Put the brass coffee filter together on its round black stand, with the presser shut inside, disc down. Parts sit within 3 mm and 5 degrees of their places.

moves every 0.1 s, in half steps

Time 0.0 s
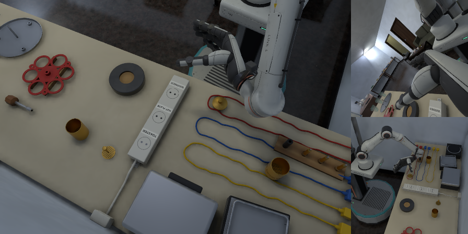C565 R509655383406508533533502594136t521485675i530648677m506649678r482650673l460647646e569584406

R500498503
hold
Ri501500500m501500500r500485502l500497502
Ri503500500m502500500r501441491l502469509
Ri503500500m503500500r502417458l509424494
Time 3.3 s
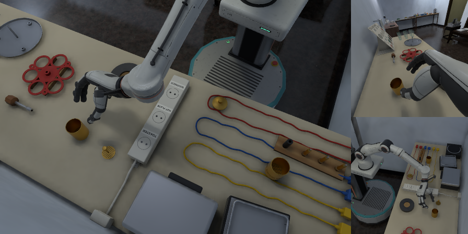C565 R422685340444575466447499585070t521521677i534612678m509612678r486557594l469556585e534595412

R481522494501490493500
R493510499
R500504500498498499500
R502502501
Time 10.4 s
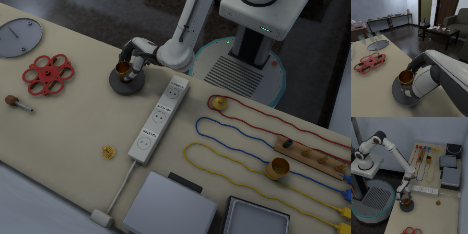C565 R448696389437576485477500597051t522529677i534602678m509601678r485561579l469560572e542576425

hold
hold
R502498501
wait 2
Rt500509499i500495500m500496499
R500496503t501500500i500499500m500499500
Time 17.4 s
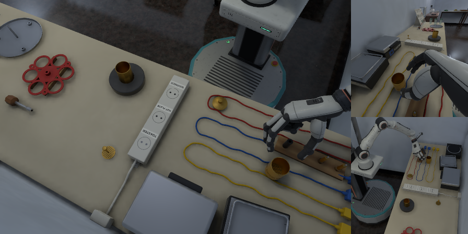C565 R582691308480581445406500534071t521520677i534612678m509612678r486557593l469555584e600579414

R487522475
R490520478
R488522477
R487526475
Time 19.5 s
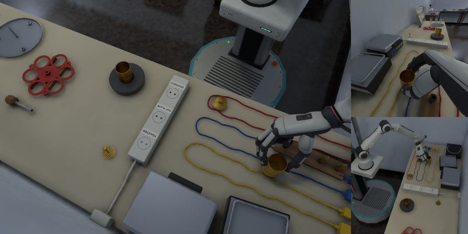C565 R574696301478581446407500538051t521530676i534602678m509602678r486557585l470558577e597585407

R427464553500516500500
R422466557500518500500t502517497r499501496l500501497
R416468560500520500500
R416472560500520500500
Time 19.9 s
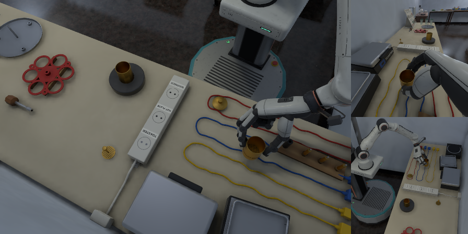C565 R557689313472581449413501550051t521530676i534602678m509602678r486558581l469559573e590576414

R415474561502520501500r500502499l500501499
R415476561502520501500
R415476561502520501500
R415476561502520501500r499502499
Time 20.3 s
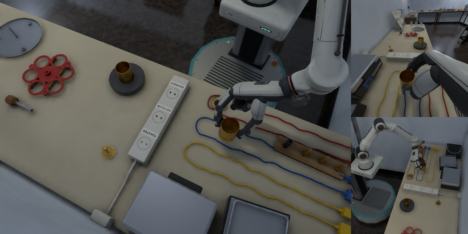C565 R538684327465581454421501561051t521530676i534602678m509602678r486560580l469560572e583570420

R415478561500520503500
R412480562499520502500
R414480560500520500500
R415480561502520501500
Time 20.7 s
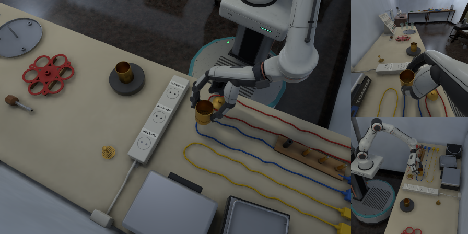C565 R519679340459581459430501572051t521530676i534602678m509602678r485561579l469560572e576566426

R414482563502520501500
R412482562502520501500
R414484560500520503500
R414484563500520503500
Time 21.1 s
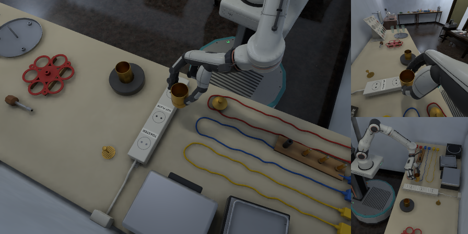C565 R499676353453581465442501581051t521530676i534602678m509602678r485561579l469560572e569563431

R415484561502520501500
R414486560502520501500
R414488560500520503500
R414488560499520502500
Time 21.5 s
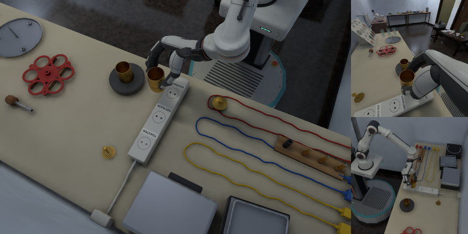C565 R480674367449581473454500589051t521530676i534602678m509602678r485561579l469560572e562563434

R412488562499520502500
R414492560502520501500
R418496558502518501500
R422500554500516503500
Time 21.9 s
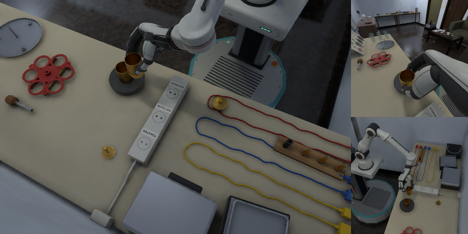C565 R461672381446582480467501594051t521530676i534602678m509602678r485561579l469560572e554564436

R435502544500514503500
R450506536500512503500
R469508523500508503500
R480508514502506501500
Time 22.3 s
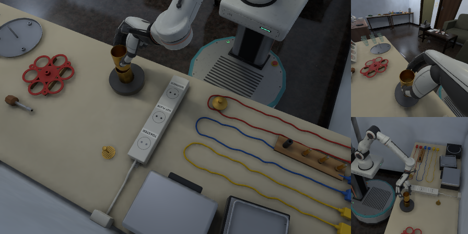C565 R449674389444581485475501597051t521530676i534602678m509602678r485561579l469560572e549566435

R489506506502504501500
R495506506
R499502504499502502500
hold
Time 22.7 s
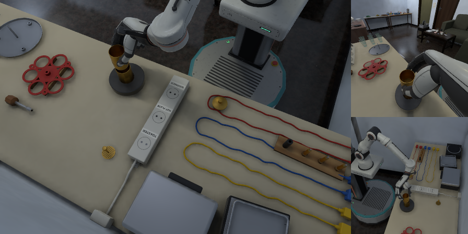C565 R447675390443581487478500597051t521530676i534602678m509602678r485561579l469560572e547567434

hold
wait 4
R503500500
hold
hold
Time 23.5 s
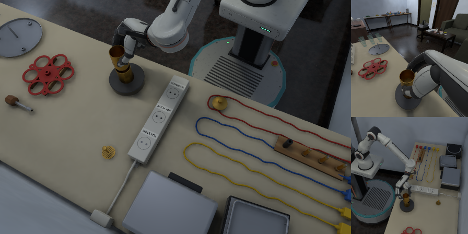C565 R447676390443581487478500597051t521530676i534602678m509602678r485561579l469560572e547567434

hold
R502498501
R503500500
R503502497501500498500
R503502497
R501504498
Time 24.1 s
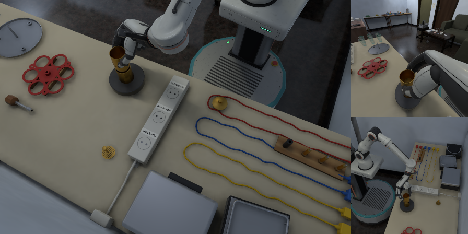C565 R448676389443581487478500597051t521530676i534602678m509602678r485561579l469560572e547568433

R502506501
R502508501
R502508501
hold
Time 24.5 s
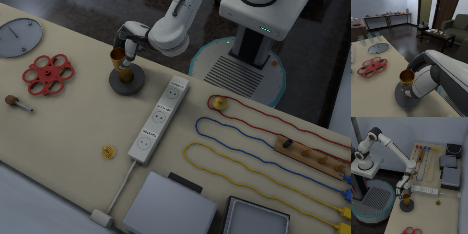C565 R448678389443581487478500597051t522530677i534602678m509602678r485561579l469560572e546569432

R500502503
hold
hold
R502498501
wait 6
R502502501
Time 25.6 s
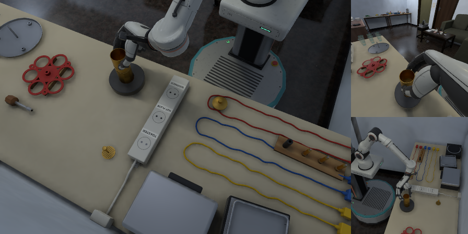C565 R448679389443581487478500597051t522530677i534602678m509602678r485561579l469560572e546569432

R502506501
R502508501
R502510501
R502510501
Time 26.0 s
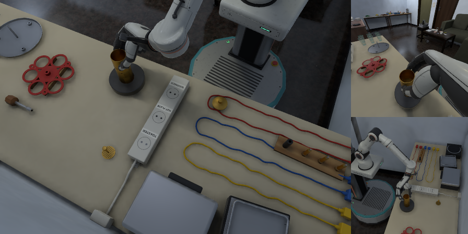C565 R448680389443581487478500597051t522530677i534602678m509602678r485561579l469560572e546569432

R502512501
R503512503
R502498501
hold
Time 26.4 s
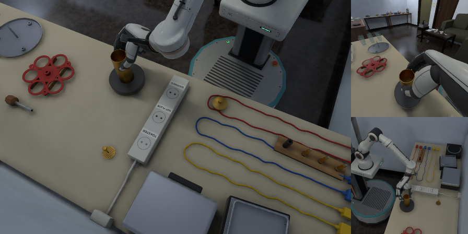C565 R448680389443581487478500597051t523529677i534602678m509601678r485561579l469560572e546570432

hold
hold
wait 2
R502498504t500513498i499493499m500494498
R502496504t500505499i500497499m500498499
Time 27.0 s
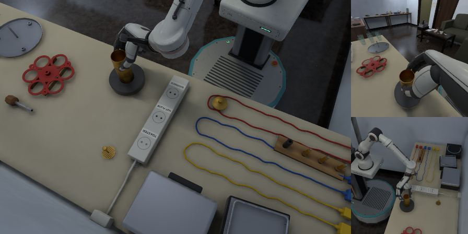C565 R448680389443581487478500597051t522529677i534602678m509602678r485561579l469560572e546570432

Rt500499500i500501500m500501500
R502492501t500499500i500501500m500501500
R504482501t500499500i500502500m500502500
R509470502t500498500i500502500m500502500
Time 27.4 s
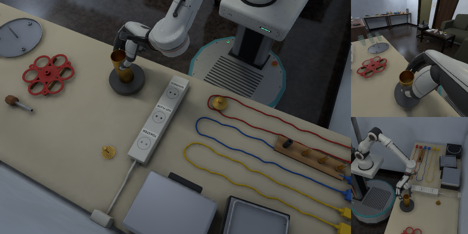C565 R448678389443581487478500597055t522527677i534604678m509604678r485561579l469560572e546569432

R520454507t500495500i500506500m500505500r500499501l500499501
R533446508t500493500i499508500m500508500r500498506l501497504
R545454510r500498505l501497508
R547472509t499498500r500498509l501499504
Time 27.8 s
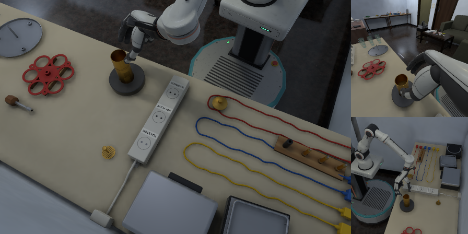C565 R456668390443581487478500597070t522521677i534612678m509612678r486559585l469557578e552563438

R537486509l501497505
R524492505r500499507l501498504
R510498504r500500503
R503498503r500500503l501500502
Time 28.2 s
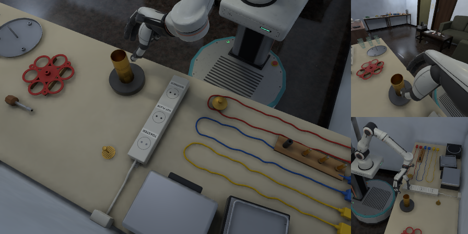C565 R460667391443581487478500597070t521521677i534612678m509612678r486557593l470555583e556561440

Rl501501502
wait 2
Rt500499500i500502500m500499500
Rt500491501i498511502m499487496
Rt500479502i494521502m498463472
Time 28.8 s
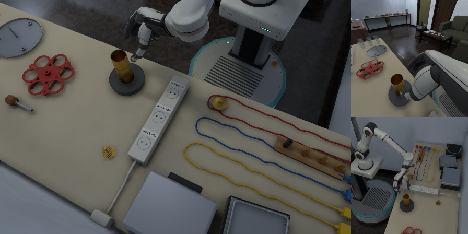C565 R460667391443581487478500597075t521515677i532621680m508602674r486557594l470556584e556561440

Rt500471500i493529499m499455446
Rt501478498i492519497m501469441
Rt500485497i493512497m502489466
Ri496505498m501497487
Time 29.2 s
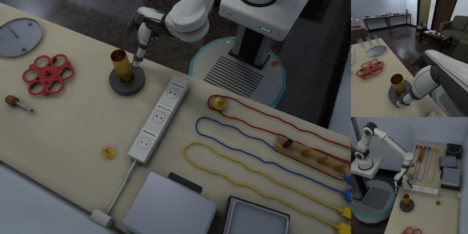C565 R460667391443581487478500597096t521487676i522645677m509562612r486557594l470556584e556561440

Rm500500493
hold
Rt501507502i500498501
R501496493498498499500t500513502i499492502
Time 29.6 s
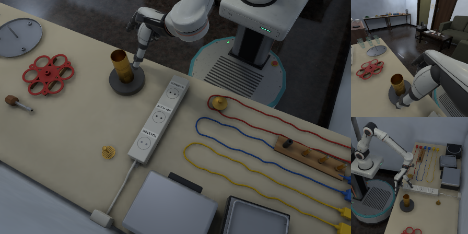C565 R460667391443581487478500597095t521488676i522647677m509562606r486557594l470556584e556561440

R499492480500494500500t500515501i499489502
R495498456500490500500t500511500i500489501
R493510435499486502500t500509499i500489500
R490520420499482502500t500511500i500490500
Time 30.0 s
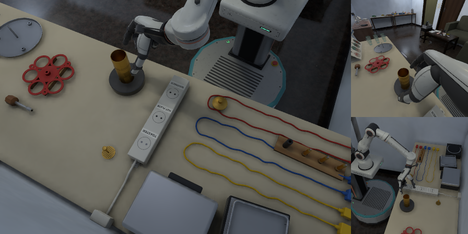C565 R459668379445581482469500595070t521505677i521631678m509562606r486557594l470556584e555563437

R488526410499480502500t500512500i500490500
R488530407499480502500t500512500i500490500
R488532407499478502500t500509499i500490499
R486534409499478502500t500508495i500490498
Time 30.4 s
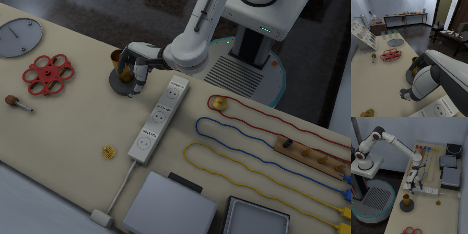C565 R456675358447581474456499590050t521519676i521617678m509562606r486557594l470556584e551571426

R486536409497478500500t500508489i500488490
R485540410496478502500t501509484i502487482
R484540415497478503500t500504491i502489482
R484542417499478502500t501504490i502490489
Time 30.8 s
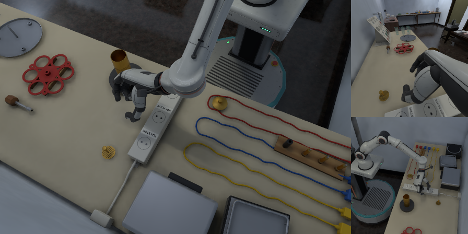C565 R453684338452581466442499582031t522529662i523600658m509562606r486557594l470556584e547582415

R483546419497480500500t501508493i501490496
R484542436496482502500t502512494i501494499
R485538453496484502500i500495500
R490526472497490500500t501506499i500497500
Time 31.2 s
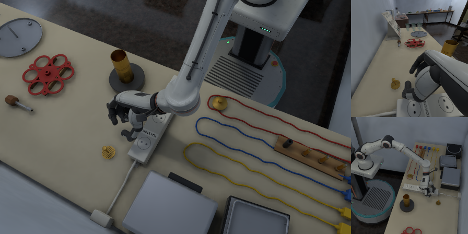C565 R450694324456580460433500574016t524540655i524593657m509562606r486557594l470556584e544592408

R492516488499494502500
R495506496499496502500t500501500
R499502502t500496500
R500500500t500499500i501497499m500500499r500500499l500500499
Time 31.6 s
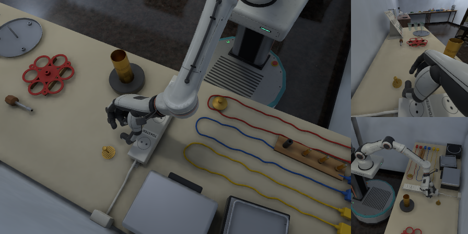C565 R449696323456580459432500573015t524540654i524592656m509562606r486557594l470556584e543595407

Rt500501500i500499500m500500499r500499500l500499500
Rt500503499i500498499r500500499l500499500
R500498503t500506498i500495498m500500497r500501497l501501498
Rt500501500i500500501m500500501r500501500l501501500
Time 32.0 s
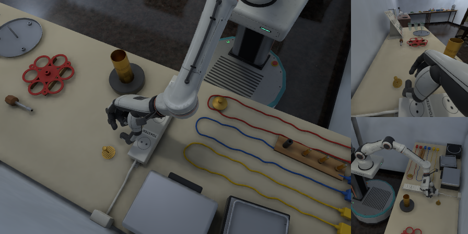C565 R449696322456580459432500573009t524544653i525588655m509562603r486558592l470556583e543595407

Ri500502501r500500501
hold
R493504496t500499501
R482510487
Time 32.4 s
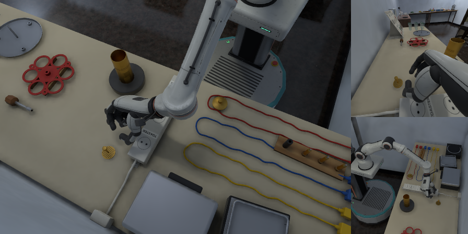C565 R448697322456580459432500573012t524543654i525591657m509562605r486557594l470556584e543596407

R467518477
R455524466
R455528466
R463528473
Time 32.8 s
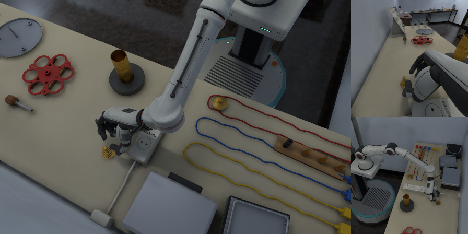C565 R439703314457581460432500573013t524543655i525591657m509562605r486557594l470556584e538609402

R476522482
R487514491t500503500i500498500
R493504496t500506500i500495500
R497500500t500505500
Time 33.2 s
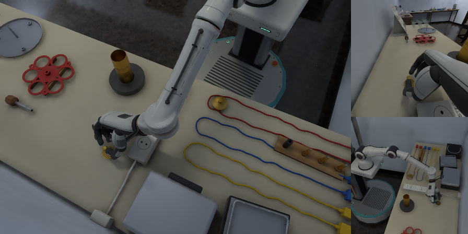C565 R436706312456580459432500573007t524547655i525588657m509562605r486557594l470556584e536617400

Ri500495500
R502500501t500502500i500495500
Ri501495500
Rt500503500i501494500
